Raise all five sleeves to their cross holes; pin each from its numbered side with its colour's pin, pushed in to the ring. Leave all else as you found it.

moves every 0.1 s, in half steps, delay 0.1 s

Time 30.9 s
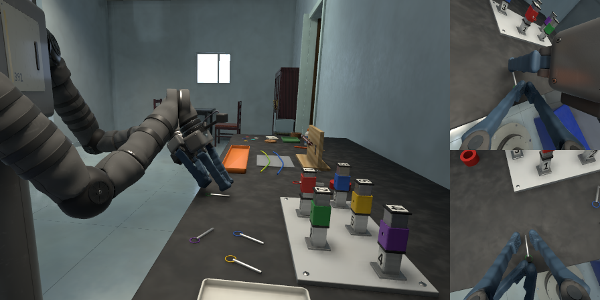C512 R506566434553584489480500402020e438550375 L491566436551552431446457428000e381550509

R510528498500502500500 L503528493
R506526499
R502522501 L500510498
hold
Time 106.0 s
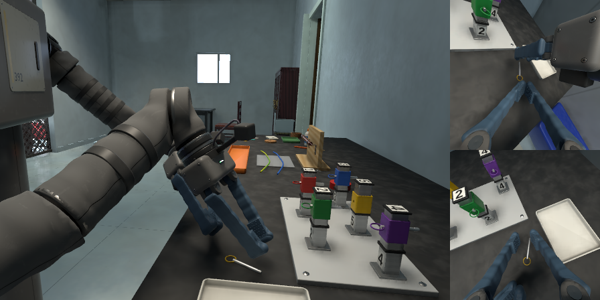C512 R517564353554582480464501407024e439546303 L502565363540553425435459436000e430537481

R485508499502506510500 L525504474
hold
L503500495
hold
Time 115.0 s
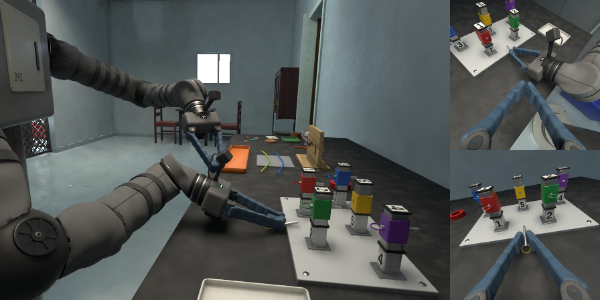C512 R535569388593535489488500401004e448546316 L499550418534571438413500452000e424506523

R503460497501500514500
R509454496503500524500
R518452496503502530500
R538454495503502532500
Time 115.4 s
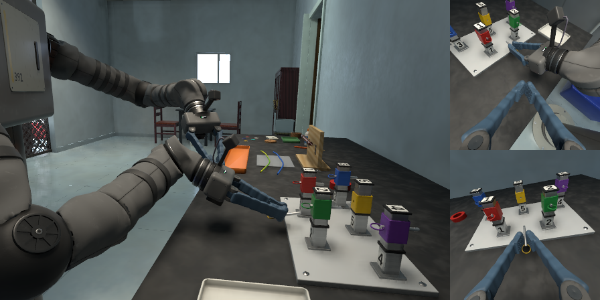C512 R536562388589545490488500401004e451544316 L499550418534571438412500452000e424506523

R568460492502500528500
R590468489503500522500
R600474487503500514500
R588482490502500510500
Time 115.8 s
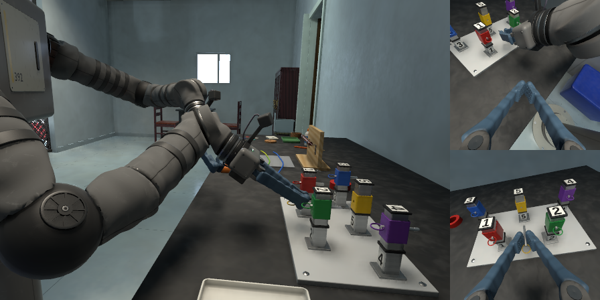C512 R549556386581557490487500401004e459538321 L499550418534571438413500452000e424506523

R566488493
R542492494
hold
hold
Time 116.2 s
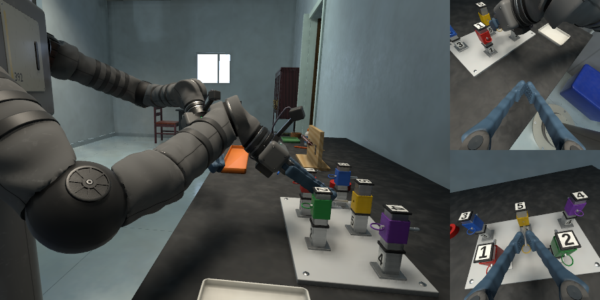C512 R558554385580559490488500401004e464534322 L499550418534571438413500452000e424506523

hold
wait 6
R504500501500498500500
R508500500500496500500
R512500499
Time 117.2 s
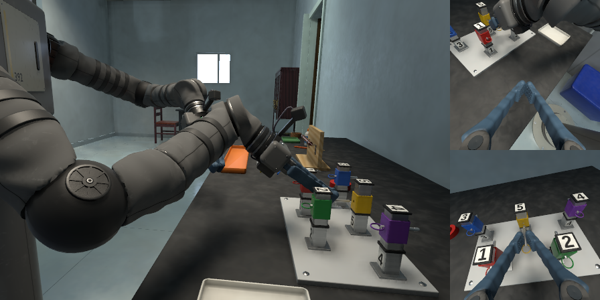C512 R559554385580559491488500401004e464533322 L499550418534571438413500452000e424506523

R512500499
R510500500
R508500498
hold
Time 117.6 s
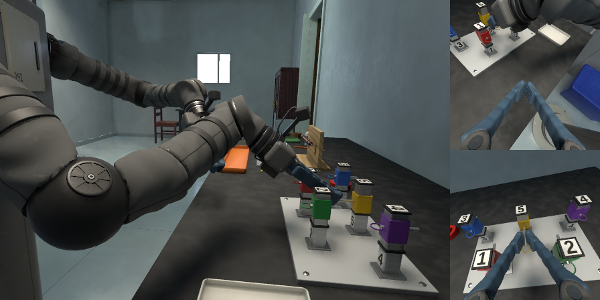C512 R561554385580559492489500401004e465532321 L499550418534571438413500452000e424506523

hold
hold
R500500500499500496500
R500498500500500492500
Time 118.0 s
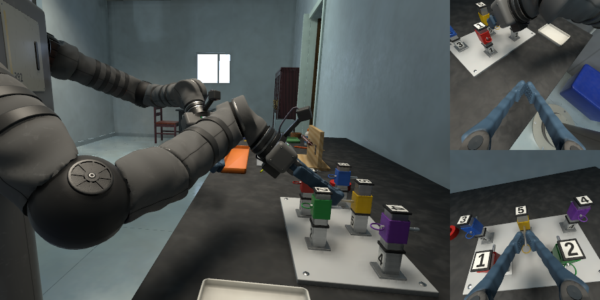C512 R561554385580559492490500401004e465532321 L499550418534571438413500452000e424506523

R500498500499500488500
R498496500499500486500
R498496500499500488500
R498494500500500490500
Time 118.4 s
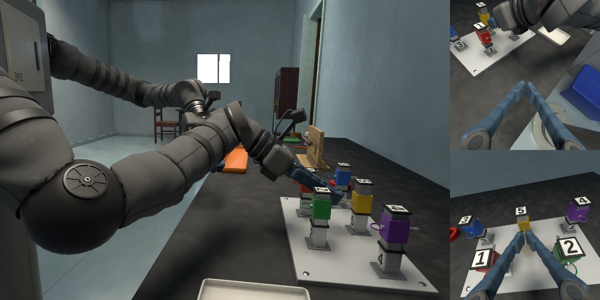C512 R561554385584553491489500401004e463533320 L499550418534571438413500452000e424506523

R498492500498500492500
R500488500499500494500
R500486500
R500486500
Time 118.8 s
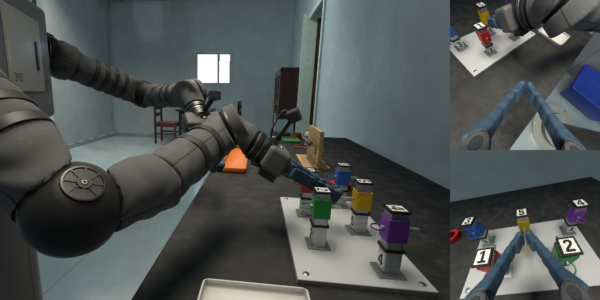C512 R561552385586550491489500401004e463534320 L499550418534571438413500452000e424506523

hold
hold
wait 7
R500500500500500502500
hold
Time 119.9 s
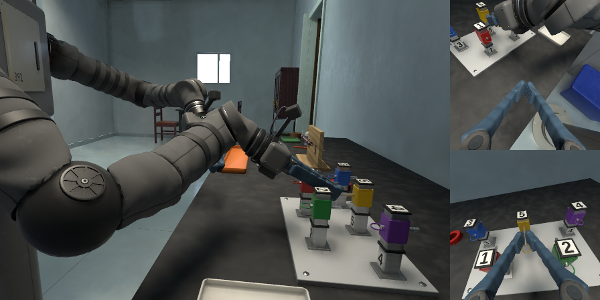C512 R561551385586550491489500401004e463533320 L499550418534571438413500452000e424506523

R502500500501500504500
hold
R502500500499500504500
R502500501499500504500
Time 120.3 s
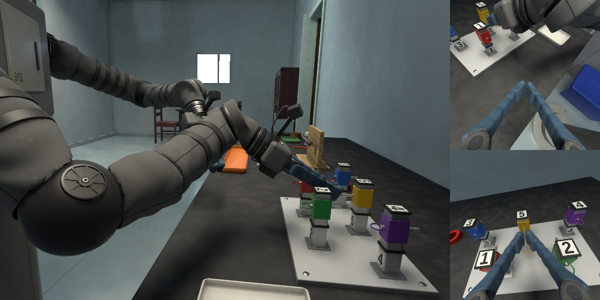C512 R561551385585552491490500401004e464533320 L499550418534571438413500452000e424506523

hold
R502498501501500504500
R504498499
R506498499
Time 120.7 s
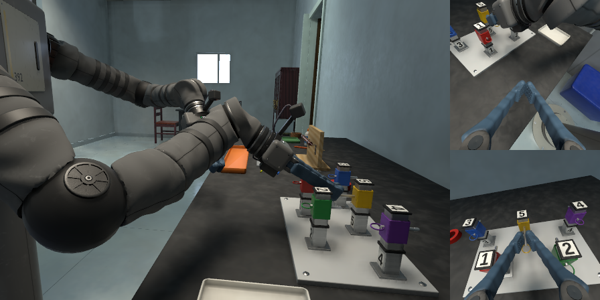C512 R561551385584554491489500401004e464533321 L499550418534571438413500452000e424506523

R510498500
R508500500
R510500500
R510500500
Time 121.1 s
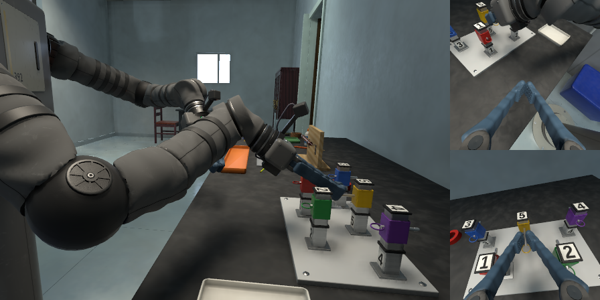C512 R562551385584554491489500401004e465532321 L499550418534571438413500452000e424506523

R512500499
R514500499
R512500497
R512500497
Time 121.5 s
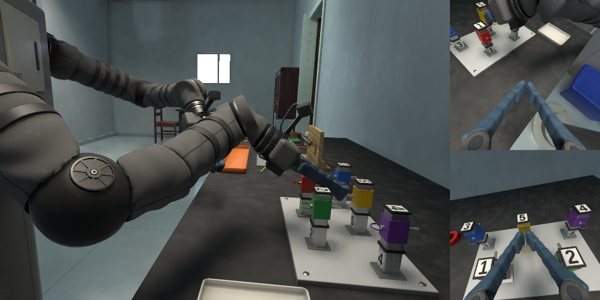C512 R564551385584554491489500401004e466531321 L499550418534571438413500452000e424506523

R510500498
R510500498
R510500500
R510500500
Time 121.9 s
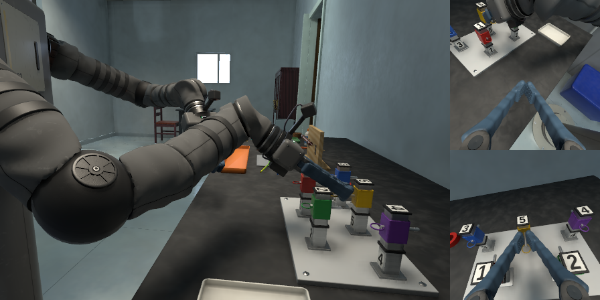C512 R566551384584554491490500401004e466531321 L499550418534571438413500452000e424506523

hold
hold
R502500500
hold
hold
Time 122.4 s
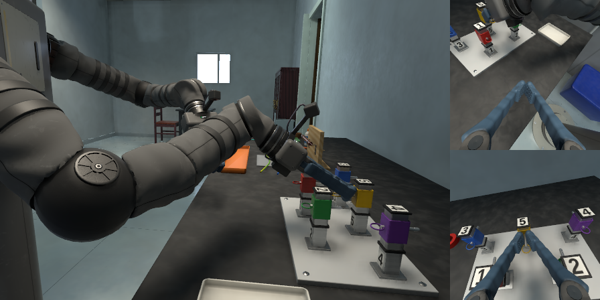C512 R567551384584554491490500401004e466530322 L499550418534571438413500452000e424506523

R502500500500500500523
hold
hold
R500500500
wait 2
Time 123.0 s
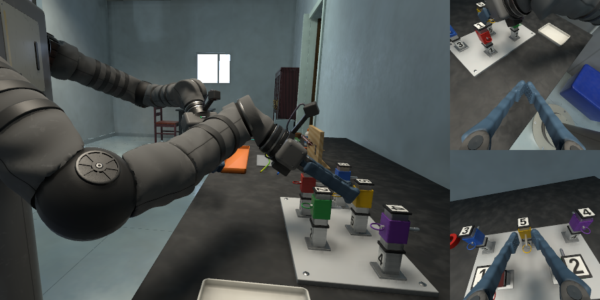C512 R567551384584554491489500401029e467530322 L499550418534571438413500452000e424506523

R492500502
R480502503500500498500
R462508505501500494500
R446516506498500484500
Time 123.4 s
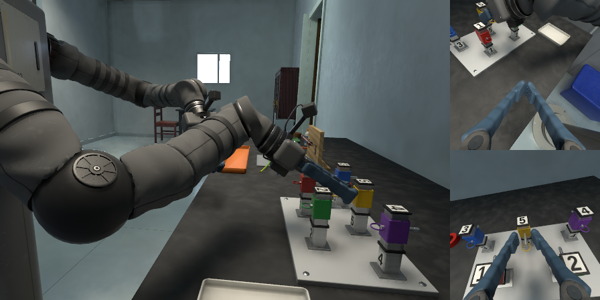C512 R564552384584553491490500401029e465532321 L499550418534571438412500452000e424506523

R442520507497502480500
R448522508497502480500
R464514506499502486500
R480510503
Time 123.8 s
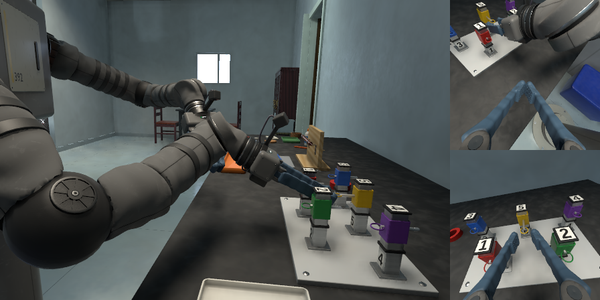C512 R555555386589544490489500401029e459537318 L499550418534571438412500452000e424506523

hold
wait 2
R502500500500500500471
R506500499
R510498500
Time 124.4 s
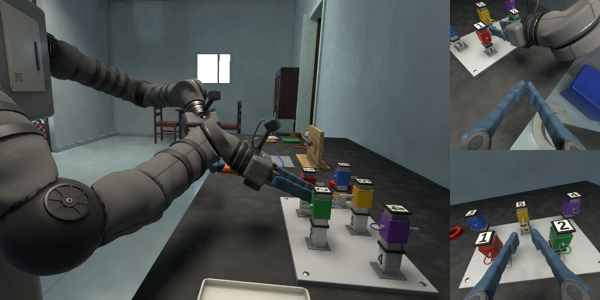C512 R554555386590543490489500401029e459538318 L499550418534571438413500452000e424506523

R512500499
R514500499
R514502499
R514500499
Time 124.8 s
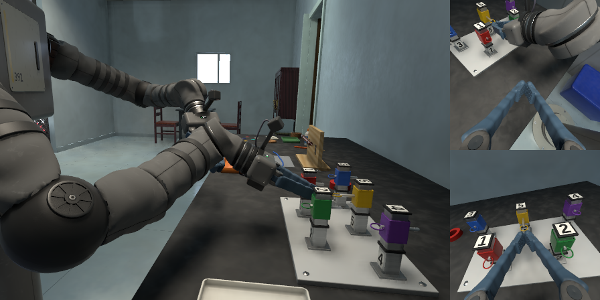C512 R557555385590543490489500401000e460537319 L499550418534571438413500452000e424506523

R514500499
R516498498
R518500498
R522500497
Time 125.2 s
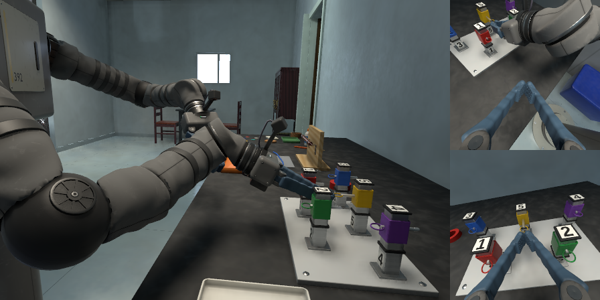C512 R558555385590543490489500401000e460536319 L499550418534571438413500452000e424506523

R524500497
R520498497
R518498498
R518500498
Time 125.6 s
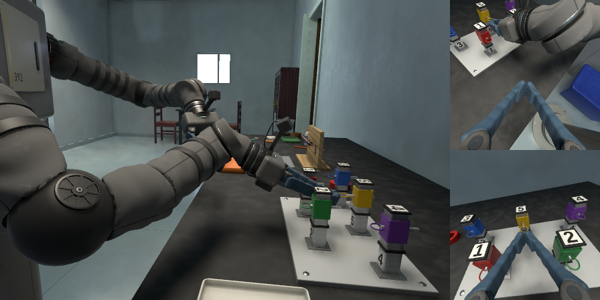C512 R561555385590543490488500401000e461535319 L499550418534571438413500452000e424506523

R518500498
R518500498
R514498499
hold
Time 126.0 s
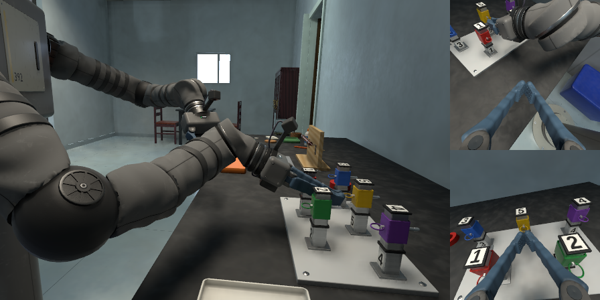C512 R563555385590543490488500401000e462535320 L499550418534571438413500452000e424506523

hold
R494498501500500500514 L500488500500500500540
R480496503 L500476500500500500540
R454492505 L500466500500500500540
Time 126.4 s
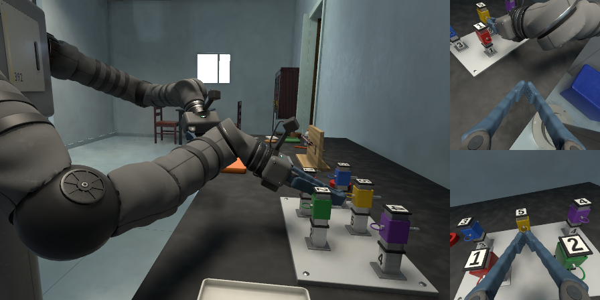C512 R562555385590543490488500401000e462535320 L499548418534571438413500452000e424505524

R428490508 L500466500500500500540
R406488511 L500476500500500500540
R394484512501500504540 L500488500500500500540
R386480512500500510540 L500496500500500500540
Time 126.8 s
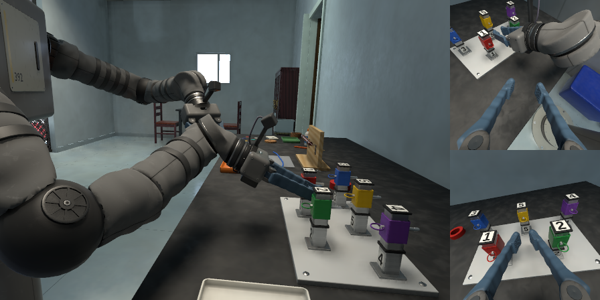C512 R548553387590543490489500401036e456540318 L499544418535571438413500451065e425503524

R384476513502500516540 L500498500500500500540
R392476513501500520540 L500500500500500500537
R406476510501502520540
R428482508500502518530
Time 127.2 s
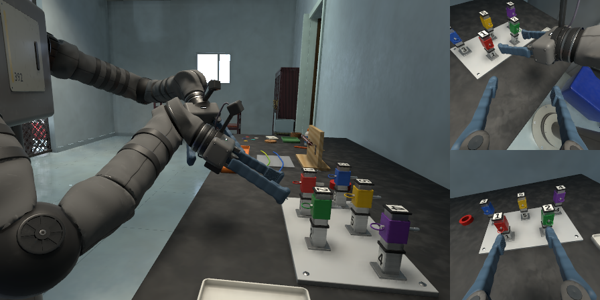C512 R529549389585552491490500401114e449547321 L499544418535570438413500451124e425503524

R448486506501502514500
R472492502
hold
R496500501
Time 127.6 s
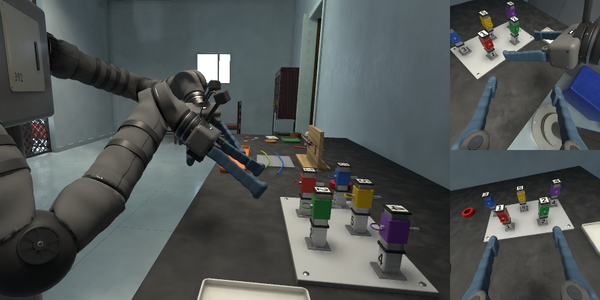C512 R523547389581557491489500401124e445551326 L499544418535570438413500451124e425503524

hold
hold
hold
hold
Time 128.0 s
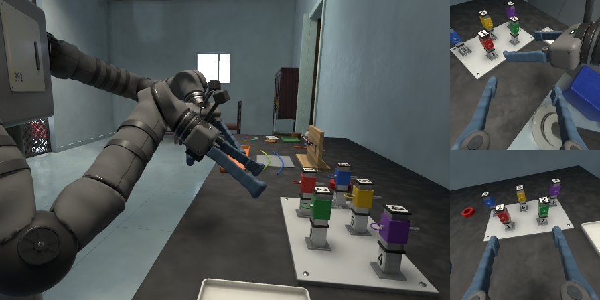C512 R522547389581557491489500401124e445551327 L499544418535571438413500451124e425503524

hold
hold
hold
hold
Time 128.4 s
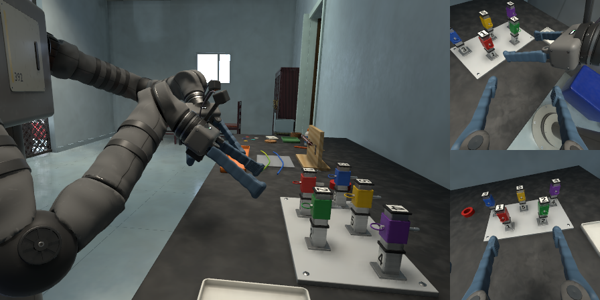C512 R522547389581557491489500401124e445551327 L499544418535571438413500451124e425503524

hold
hold
hold
hold
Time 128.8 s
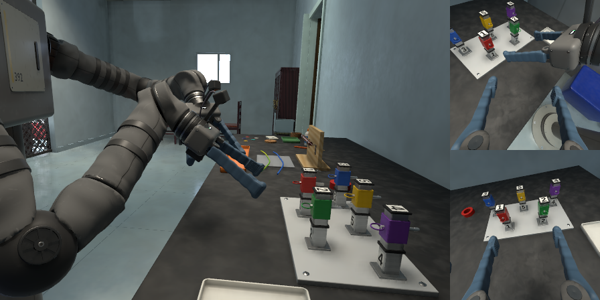C512 R522547389581557491489500401124e445551327 L499544418535571438413500451124e425503524

done
